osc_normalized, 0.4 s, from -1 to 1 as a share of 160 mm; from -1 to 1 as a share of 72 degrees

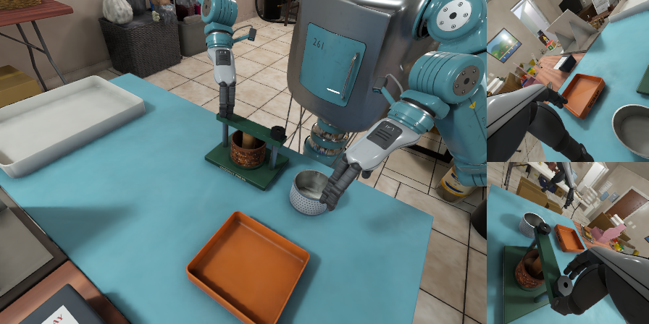R 474 -41 154, 0 0 -100, 51 86 0, 48, tips 15 15 125, 21 78 126, 4 78 125. L 446 319 166, 0 0 -100, -100 0 0, 96, tips 15 12 123, 21 -106 124, 4 -106 125. Base. Camera 806 447 517, -46 -56 -69, -80 59 6

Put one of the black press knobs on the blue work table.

[-0.001, 0.000, -0.009, -0.003, 0.002, -0.038, 0.22, -0.002, 0.032, 0.000, 0.000, -0.031, 0.000, 0.000, -0.032, 0.000, 0.000, 0.000, 0.000, 0.000, 0.000, 0.000, -1.00, 0.000, 0.000, 0.000, 0.000, 0.000, 0.000, 0.000, 0.000, 0.000, 0.000, 0.000, 0.000]
